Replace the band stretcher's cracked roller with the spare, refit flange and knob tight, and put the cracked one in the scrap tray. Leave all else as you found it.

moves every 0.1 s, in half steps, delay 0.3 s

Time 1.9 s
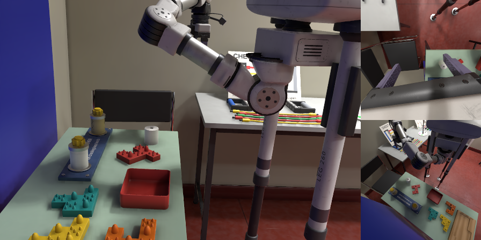C519 R520547576500600500526499403110e486514496

hold
hold
hold
R481504494500488500460
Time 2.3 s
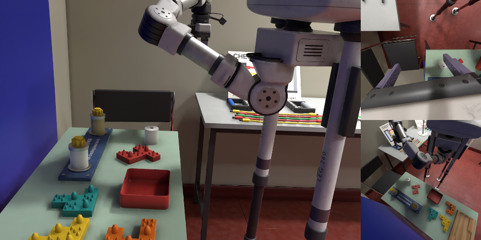C519 R520547575500600500526500403110e486514496

R456510488500474500500
R431514481502466500500
R414518475502462500500
R401522471500456500500
R395526470498452500500
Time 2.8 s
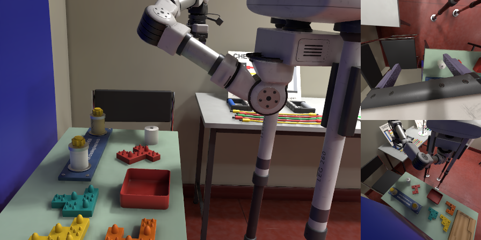C519 R516548574500600500535500406110e485514493

R395528470500448500500
R395528470500446500500
R395530470500446502500
R397532469500444502500
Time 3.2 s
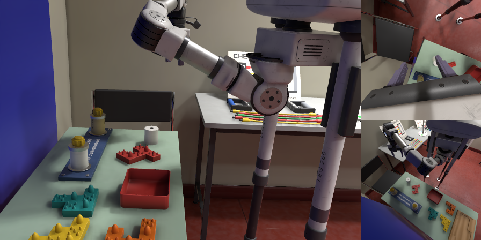C519 R495553568500600500563500422070e483517482

R397534469500444500500
R397536469500444500500
R397540471500444502500
R399544471500446502500
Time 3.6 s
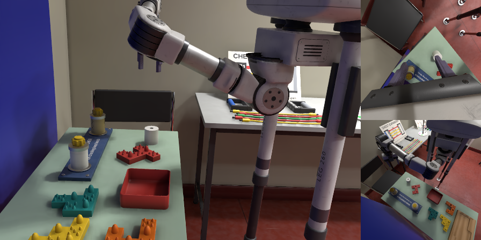C519 R473559561500600500589500454070e482519473

R401548471500448500500
R406550472500450500500
R414550477500456502500
R427548479500460502500
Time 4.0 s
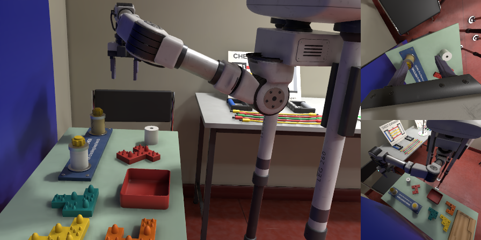C519 R451568555500600500600500495070e481523471

R448540487500464502500
R467528492500470502500
R485512496498484502500
hold
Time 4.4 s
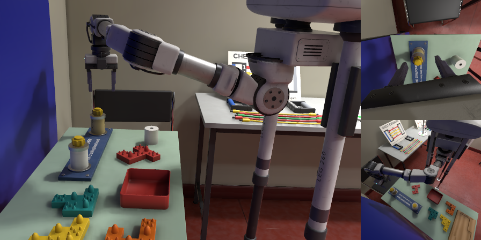C519 R432579549501600500596499529070e478529472

R500500502500500500500
hold
R500500500
hold
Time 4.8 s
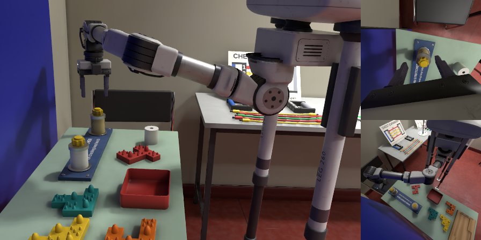C519 R428582548500600500591500542070e478530473

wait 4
R509506489500500500481
R515516476
R516532468
R516548468
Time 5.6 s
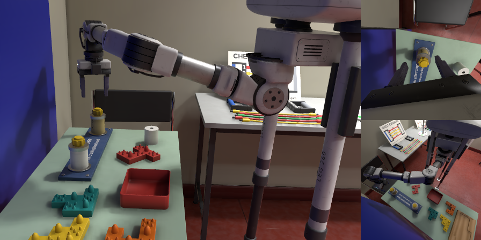C519 R427582548500600500591500542070e478530473

R512558480
R505556493
R502536500
hold
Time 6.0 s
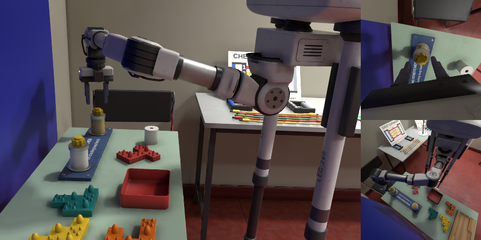C519 R431589542500600500591500542051e478532465

R500500500
R500500500500500500460
R500500500500500500460
R500500500500500500460
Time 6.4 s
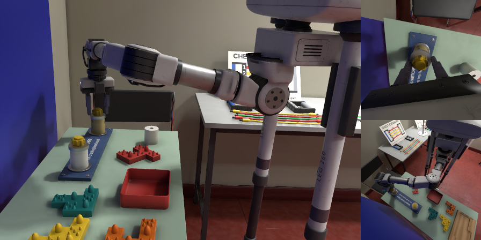C519 R432597541500600500591500542051e478536464

hold
R500500502500500500462
hold
hold
hold
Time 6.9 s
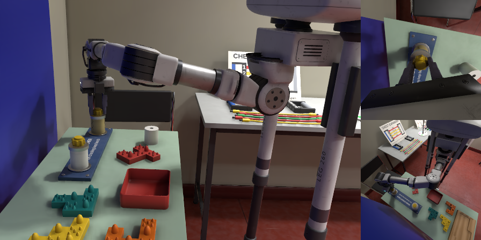C519 R431597541500600500591500542035e478536464

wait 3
R500500502500480500500
R500500502500458500500
R500500502500428500500
R500498502502404500500
R500498500502392500500
R498498500502390500500
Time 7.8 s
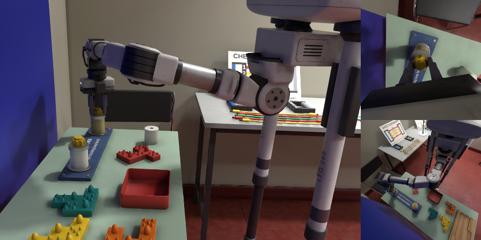C519 R431597541500600500584500555035e478535464

R498498500502390500500
R498498498502390500500
R498496498502390500500
R497496496502390500500
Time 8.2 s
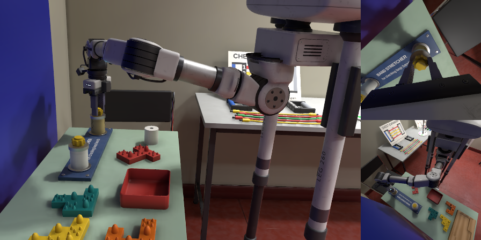C519 R432597541500600499523501597035e479532465

R497496496502390500500
R499496494502390500500
R499496494500390500500
R499494492500394500500
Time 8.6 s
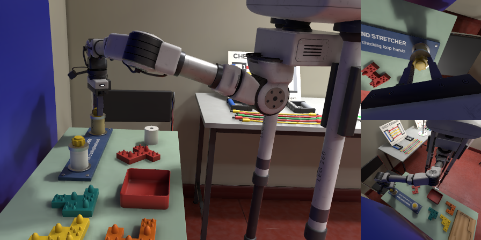C519 R432597542500600499444501583035e479528466

R501494492500416500500
R501494492500444500500
R503494492500470500500
hold
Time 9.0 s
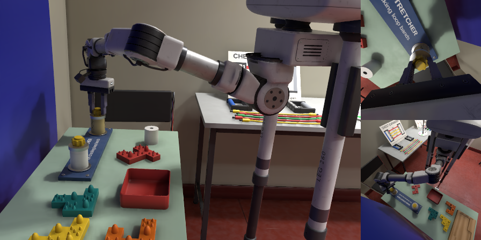C519 R431597542500600500401500517035e481524468

hold
R503494492498500500516
hold
hold
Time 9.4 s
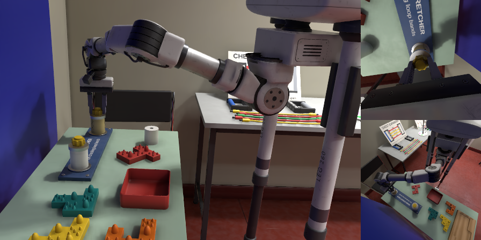C519 R431597542500600501401500490035e481522468

hold
hold
hold
R500502500500506500500
R500502500500528500500
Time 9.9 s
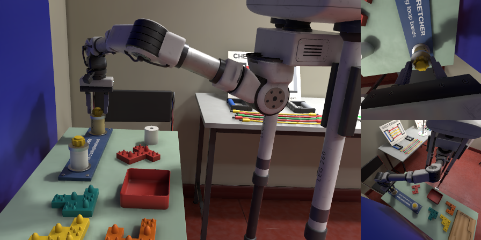C519 R431596541500600500401500490051e481522468

R500500500500554500500
R500500500500580500500
R500500500500600500500
R500500500500610500500
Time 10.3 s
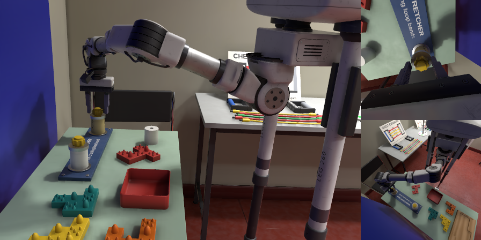C519 R432596541500600500400500504051e481522467

R498500500500612500500
R500500500500610502500
R500500500500610502500
R500500500500612500500
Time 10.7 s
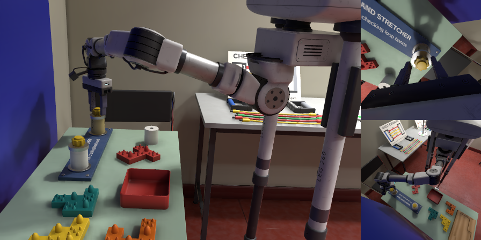C519 R431596541500600500430500571051e480526466

R500502500500612500500
R498500500500612500500
R500500500498612500500
R500500502500610502500
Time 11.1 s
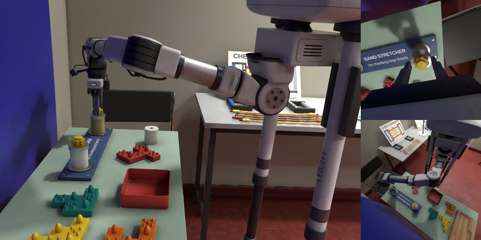C519 R431596541500600500506500600051e479531465

R500502502500610500500
R500500500500612500500
R500500502500612500500
R500500500500612500500
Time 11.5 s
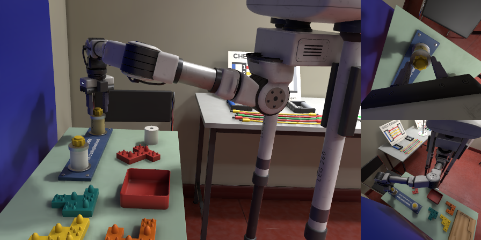C519 R431596541500600500578500563051e478534464

R500500500500612500500
R500500500500610500500
R500502500500610500500
R498500500500612500500
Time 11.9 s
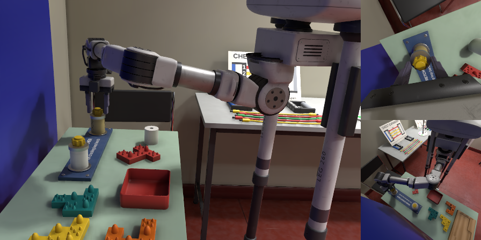C519 R431596541500600500599500484051e477538464

R500500500500612502500
R500500500500612502500
R500500500498610500500
R500500502498610500500
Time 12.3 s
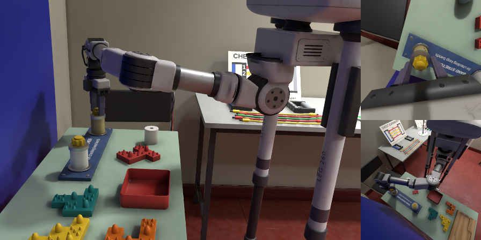C519 R431596541500600500554500416051e477540463

R500502502500608500500
R500500500500592500500
R500500498500570500500
R500500500500538500500
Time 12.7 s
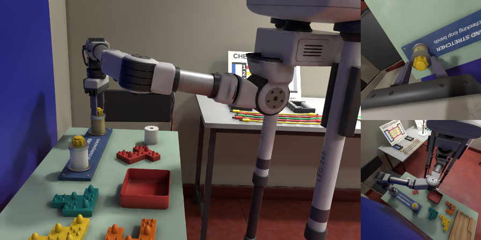C519 R431596541500600500475500403051e477542464

R500500500500512500500
hold
R500500500500500500460
R500500500500500500460
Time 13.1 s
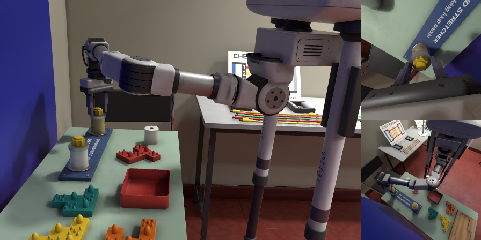C519 R431596541500600500437500423051e476544463

R500500500500500500460
hold
R500500500500500500461
hold
R500500500500494500500
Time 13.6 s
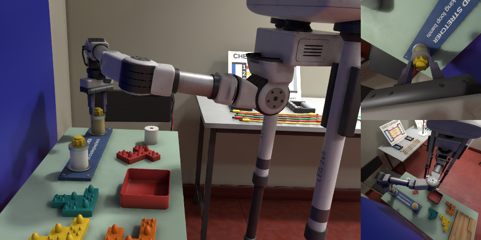C519 R431596541500600500436500423035e476544463

R500500500500470500500
R500500500500440500500
R500500500500414500500
R500500500500396500500
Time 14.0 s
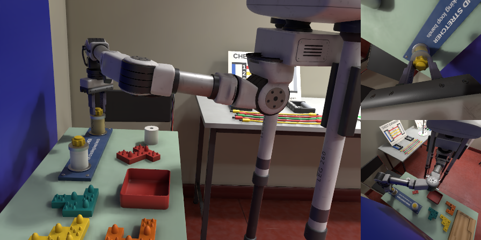C519 R431596541500600500440500420035e476544463

R500500500500390500500
R500500500500388500500
R500498500500388500500
R500498500500388500500
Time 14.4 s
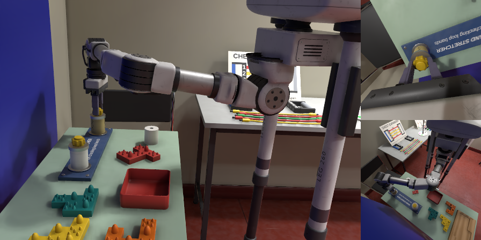C519 R431596541500600500503500400035e477542463

R500498500500390500500
R500498498502390500500
R500498498502388500500
R500498498502388500500
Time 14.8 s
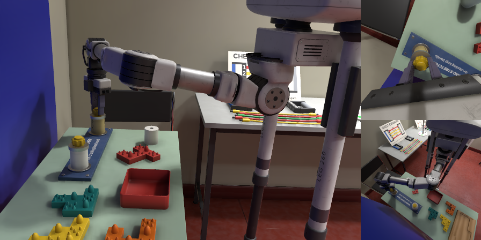C519 R431596541500600500576500435035e477540464

R500498498502388500500
R500498498502388500500
R502498498502388500500
R502496498502388500500
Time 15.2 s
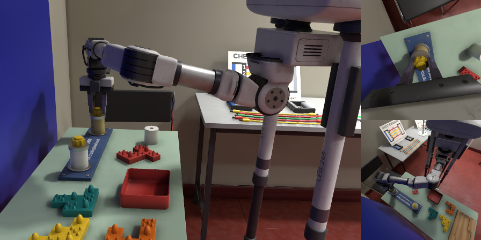C519 R431596541500600500599500513035e477537464

R502496498502388500500
R502496500502388500500
R502496500502388500500
R502496500502388500500
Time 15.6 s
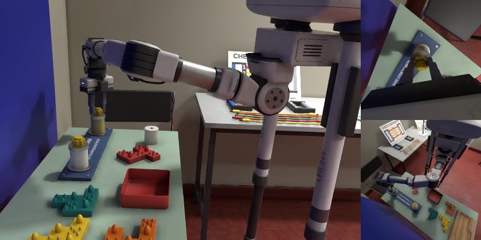C519 R431596541500600500557500582035e478534465

R502496500502388500500
R502496500502390500500
R502496500502390500500
R502496500502388500500
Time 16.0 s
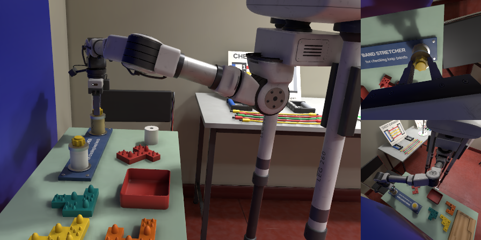C519 R431596541500600499476501597035e479530466

R502496500500388500500
R502494500500392500500e506482503
R500494500500406500500
R500494500500424500500
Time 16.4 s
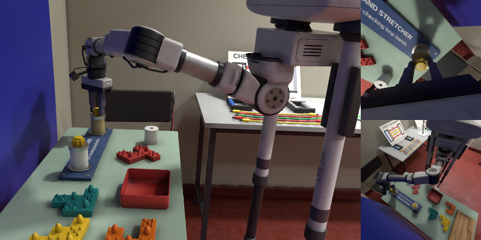C519 R431596541500600500412501548035e480526467

R500494500500456502500
R500494500500484502500
hold
hold
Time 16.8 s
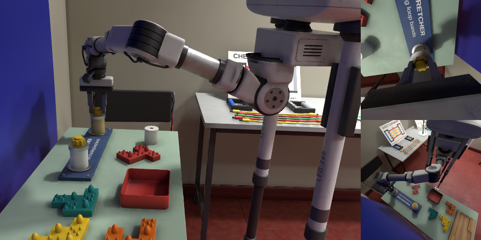C519 R431596541500600500401500486035e481522468

R500494500500500502516
hold
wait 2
R500500500500500500500
R500504500
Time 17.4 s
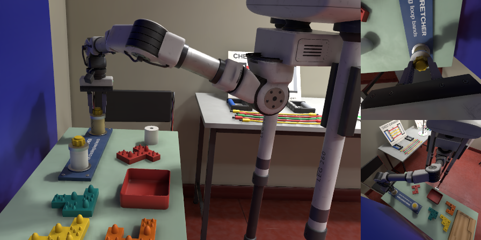C519 R431596541500600500401500483035e481522468

R502502500500506500500
R500500500500528500500
R500500500500552500500
R500502500500580500500
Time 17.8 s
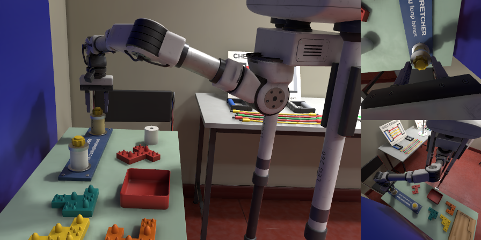C519 R431595541500600500401500483051e481521468

R500502500500602500500
R500500500500610500500
R500500500500610500500
R500500500500610500500
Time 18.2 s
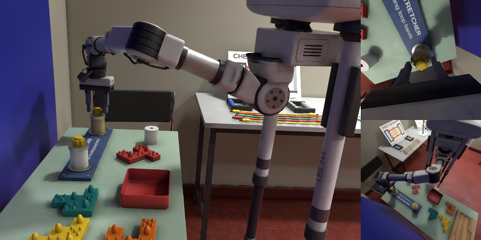C519 R431595541500600500402500520051e481524467

R500502500500612502500
R500500500500612502500
R500500500500612500500
R500500500500612500500
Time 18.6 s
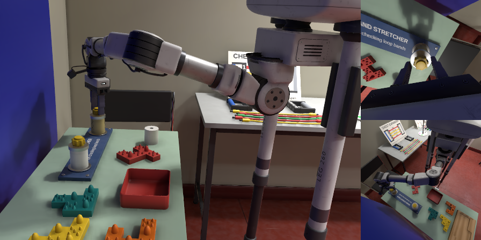C519 R431595541501600500449500586051e479529466

R500502500500610500500
R500500500500610502500
R500502500500612500500
R500502500498612500500
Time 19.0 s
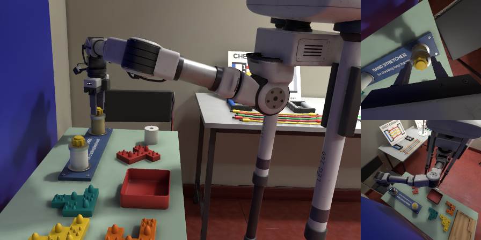C519 R431596541500600500530500595051e478533465

R500500500500612500500
R500500500500612500500
R500500500500610500500
R500500500500610500500
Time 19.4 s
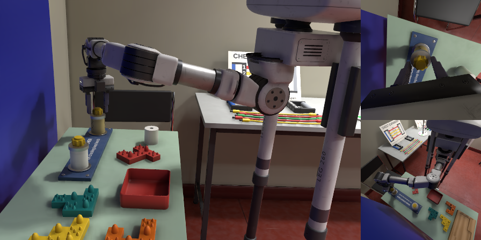C519 R431596541500600500591500542051e478536464

R500500500500612500500
R500502500500612502500
R500502500500612502500
R500500500500610500500
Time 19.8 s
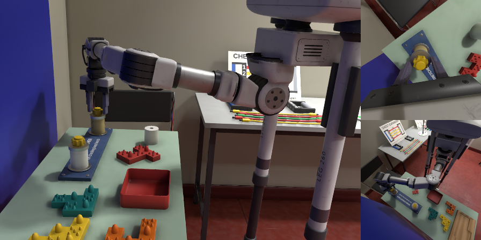C519 R431596541500600500592500461051e477539464

R500500502498610500500
R500500502498612500500
R500500500500608500500
R500500498500592500500
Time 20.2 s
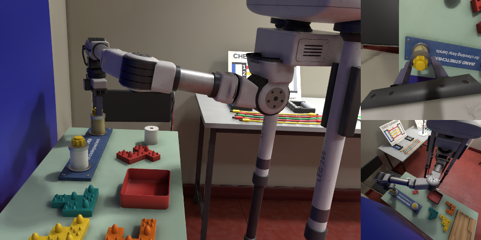C519 R431596541500600500533500405051e477541463

R500502498500570500500
R500500500500538500500
hold
R500500500
